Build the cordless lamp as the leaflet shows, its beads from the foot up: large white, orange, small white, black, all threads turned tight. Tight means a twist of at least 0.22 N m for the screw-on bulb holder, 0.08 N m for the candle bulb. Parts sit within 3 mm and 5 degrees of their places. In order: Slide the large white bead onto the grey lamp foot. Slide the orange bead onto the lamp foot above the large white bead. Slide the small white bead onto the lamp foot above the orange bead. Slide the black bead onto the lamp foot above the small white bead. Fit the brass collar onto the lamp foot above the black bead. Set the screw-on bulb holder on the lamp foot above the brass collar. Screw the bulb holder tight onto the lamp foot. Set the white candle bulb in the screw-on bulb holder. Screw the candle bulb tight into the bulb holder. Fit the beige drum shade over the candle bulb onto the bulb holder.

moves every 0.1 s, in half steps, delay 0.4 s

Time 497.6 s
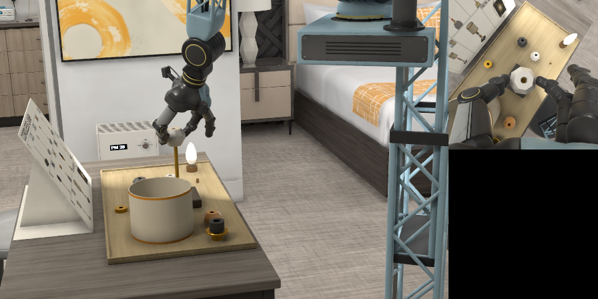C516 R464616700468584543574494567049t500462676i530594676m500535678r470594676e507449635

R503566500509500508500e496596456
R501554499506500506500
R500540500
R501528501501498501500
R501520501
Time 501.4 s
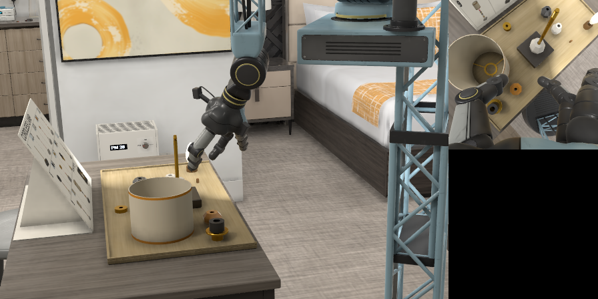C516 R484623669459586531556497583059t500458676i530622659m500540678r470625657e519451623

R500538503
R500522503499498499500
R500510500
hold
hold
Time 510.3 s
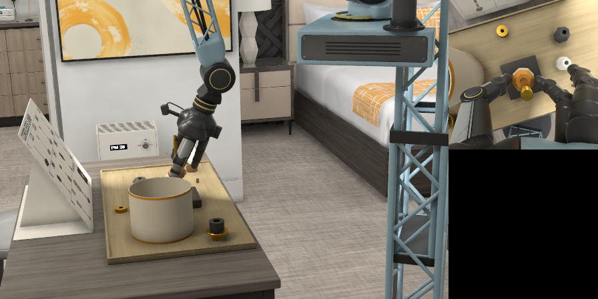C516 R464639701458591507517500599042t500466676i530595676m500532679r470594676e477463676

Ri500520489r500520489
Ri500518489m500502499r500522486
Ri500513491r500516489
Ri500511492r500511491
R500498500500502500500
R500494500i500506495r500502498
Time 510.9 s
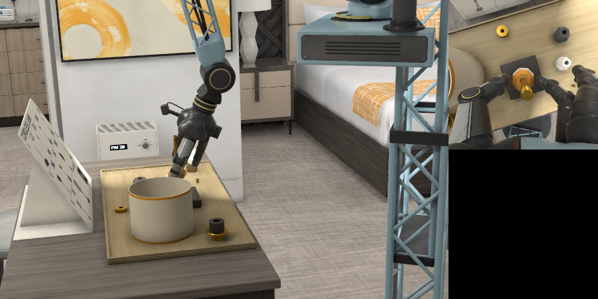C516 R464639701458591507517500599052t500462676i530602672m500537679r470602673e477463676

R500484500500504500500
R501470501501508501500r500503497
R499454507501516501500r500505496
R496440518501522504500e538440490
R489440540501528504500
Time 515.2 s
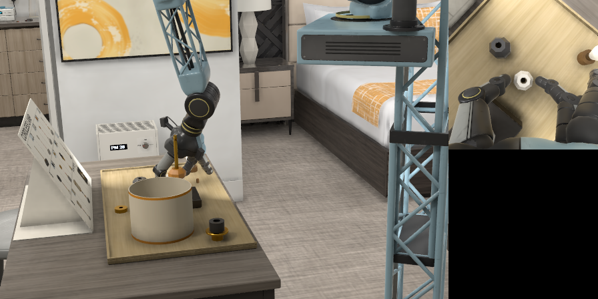C516 R457655732463587534568500574047t500464676i530624657m500534678r470623659e468484683

Rt500501500m500496500
Rt500502499i500500501m500498499r500501499
Rt500505498i500496504m500493498r500499501
Rt500508498i500493506m500489497r500495504
R500498500t500508498i500493506r500492507
R500494500i500492506m500489497r500491507
R500482500i500492506m500488497r500492506
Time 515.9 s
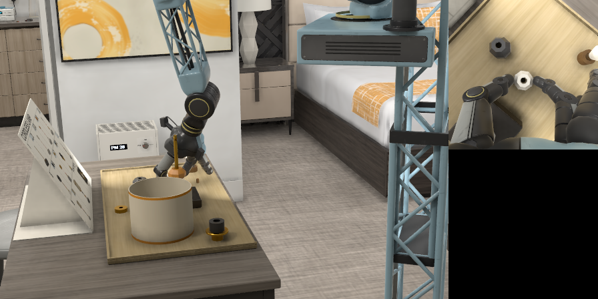C516 R457655732463587534568500574037t500469676i530625657m500529678r470623659e468484683

R500468500i500492506r500492506
R500450500500502500500i500492505r500493505
R501432499500504500500i500492505e528430486
R501414490500506500500i500492505r500499501
R504404479500508500500i500492505
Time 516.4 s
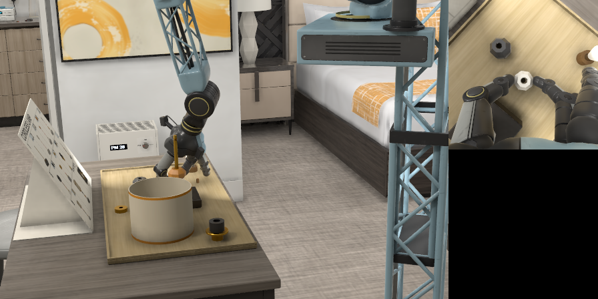C516 R457654732463587534568500574034t500471676i530615665m500529678r470613667e468482683

R508402466501508499500
R513404456501506499500e575406433
R514406446501506499500
R515408445
R514412446501504501500
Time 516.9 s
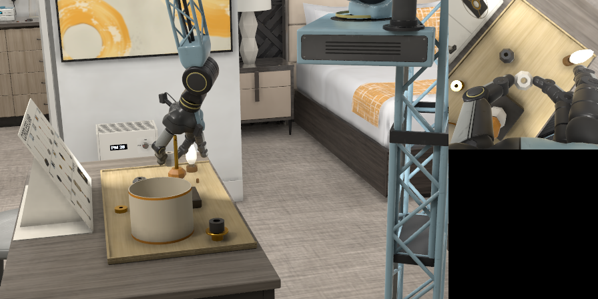C516 R457636730464587535570501571034t500471676i530603673m500528678r470607671e476463679

R513422450501504501500
R510440459501506499500
R507464470501506499500
R503486483
R501500496
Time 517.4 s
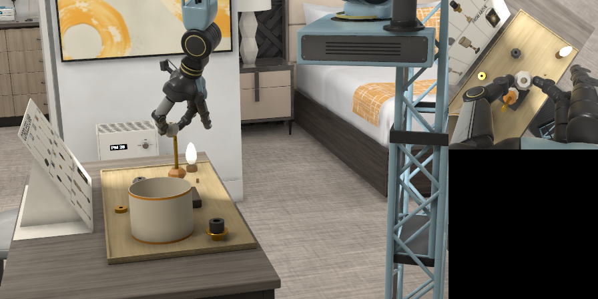C516 R460614718466587536573500568034t500471676i530599675m500528678r470606671e498440664

R500504500
hold
R500502500
hold
hold
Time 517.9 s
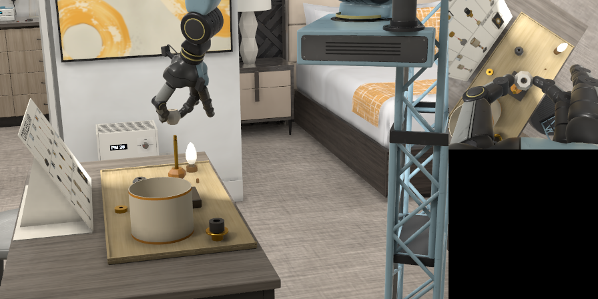C516 R462603710467587538576500565034t500471676i530599675m500528678r470606671e509434653

hold
hold
R501498496
R501498490500502500500
R504500479
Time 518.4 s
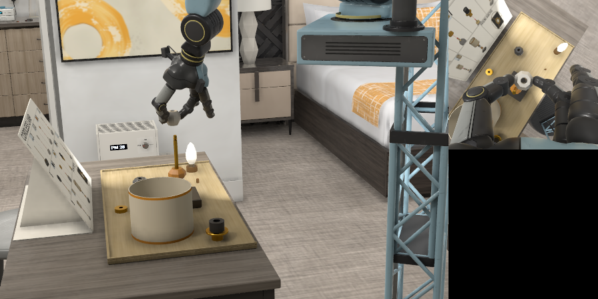C516 R462604710467587538576500565034t500471676i530599675m500528678r470606671e509435653

R506500469501502499500
R504502462501502499500
R504504462
R503510475
R503516489
R500520497
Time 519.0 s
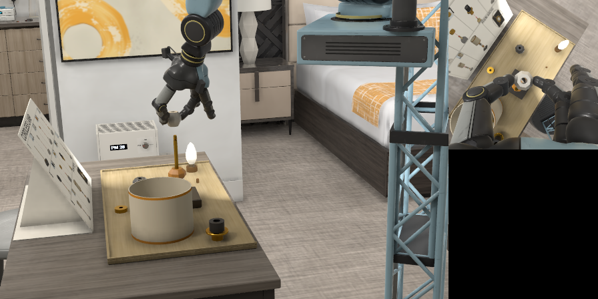C516 R463604706468587538576500565034t500471676i530599675m500528678r470606671e512436647

R500522500e482518496
R500526500e477522497
R503534500e469524506
R501548501e456536513
R499560501e446546514
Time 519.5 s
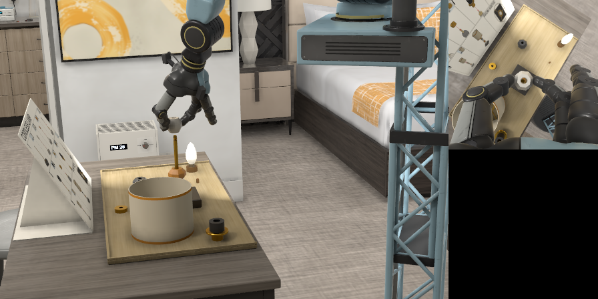C516 R463607700469587539577499564034t500471676i530599675m500528678r470606671e513440640

R500568500
R500568500
R500556500
R500538500
R501522501499500499500
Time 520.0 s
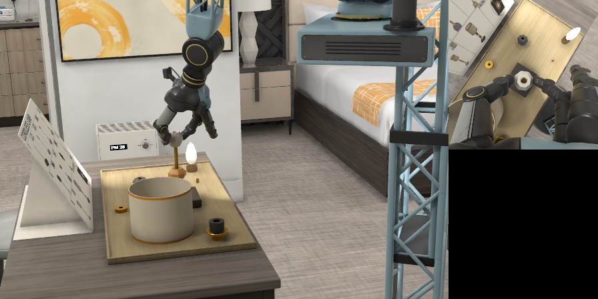C516 R464617700469587539577499564034t500471676i530599675m500528678r470606671e504448640

R500512500
hold
hold
hold
Rt500504499m500494498r500501499
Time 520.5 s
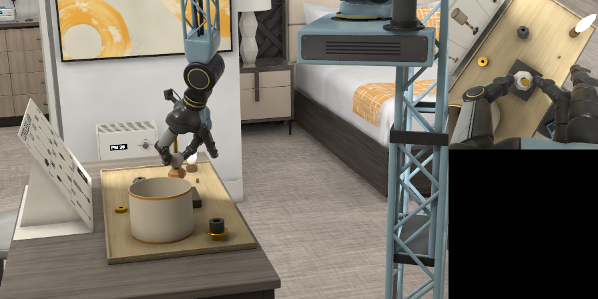C516 R464630700469586539577499564034t500471676i530599675m500528678r470606671e495459642

Rt500501500m500499500r500501500
Rt500499500m500501500
Rt500499500r500501499
Rt500499500m500501500
Rt500498500r500499501
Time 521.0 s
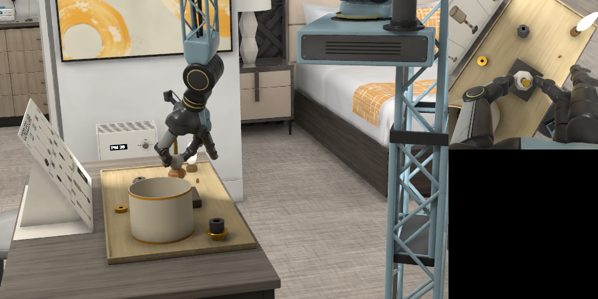C516 R463631700469587539577499564035t500471676i530599675m500529678r470605672e494459643

Rt500494500i500502499m500505500r500500501
Rt500491500i500513492m500508500r500510493
Rt500490500i500514491m500509500r500513490
Ri500514491r500511492
Ri500513490
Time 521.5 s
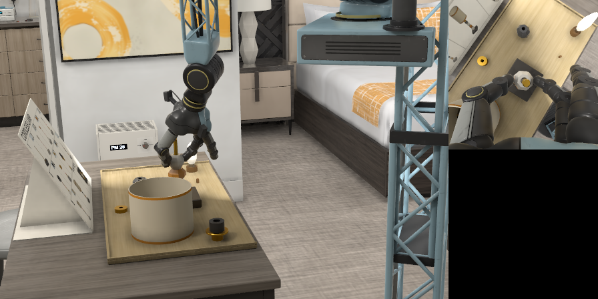C516 R463631700469587539577499564039t500469676i530599675m500531678r470606671e494459643

Ri500511491r500505496
R500500503i500505495r500505496
R497500506500498500500t500499500i500505496r500505496
R489498514499496499500i500503497r500505496
R475496528496494499500r500505496
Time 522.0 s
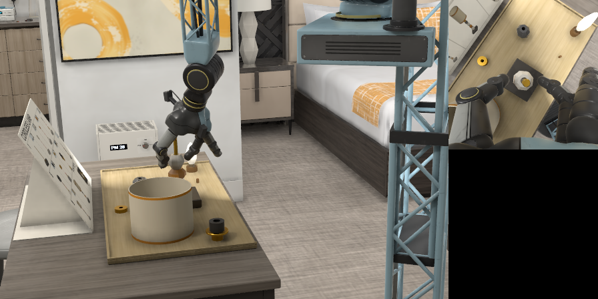C516 R463631700469587539577499564058t500458676i530618663m500540678r470617664e494459643

R458492548496492499500i500505496r500504496
R444490568497492497500i500503497e466486582
R434490578497492497500r500503497e466488591
R427490582496492499500i500505496e467488602
R425494587496492499500i500505496e465492609
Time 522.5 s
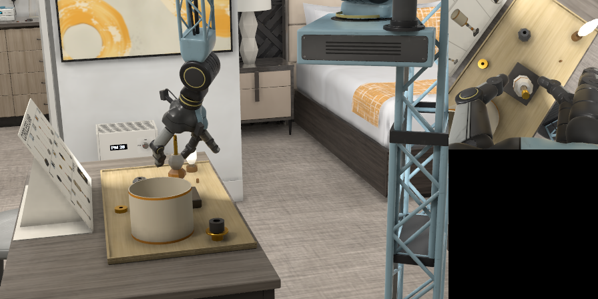C516 R460630704469588537575499566059t500458676i530618663m500540678r470623659e491458648

R428500587496490499500r500504496e468498612
R442518570496488499500i500505496e467514605
R461542545494488497500e464532593
R480556523494488497500r500504496
R493552507i500503497
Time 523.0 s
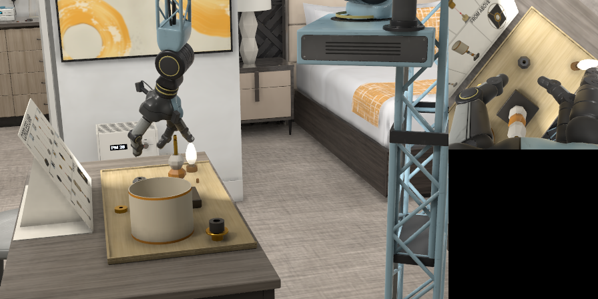C516 R442628725468589532570499572059t500458676i530621661m500540678r470622659e483456671

R500538500499496501500
R503522497
R501510499
hold
hold
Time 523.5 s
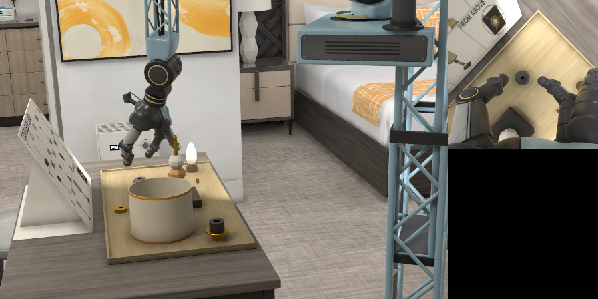C516 R435639734468591527563500578059t500458676i530623659m500540678r470622660e475463691

hold
R500504503
R500510503
R499524501
R500536500
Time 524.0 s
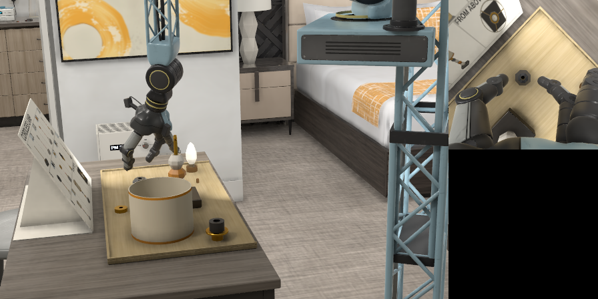C516 R435641733467591527563500578059t500458676i530623659m500540678r470622660e473466692

R500548500
R501552501
R500546500
R500534500
R500520500e493522496
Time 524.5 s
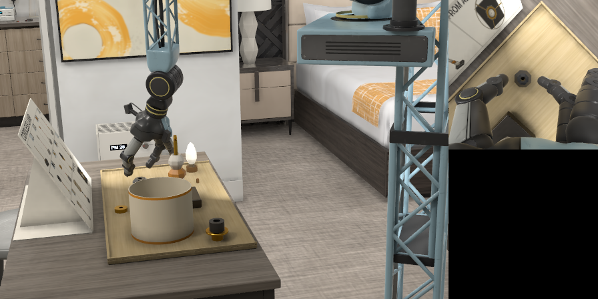C516 R435647734467591527563500578059t500458676i530623659m500540678r470622660e471470693

R500510500
hold
hold
hold
Rt500503500i500502498m500496500r500503497
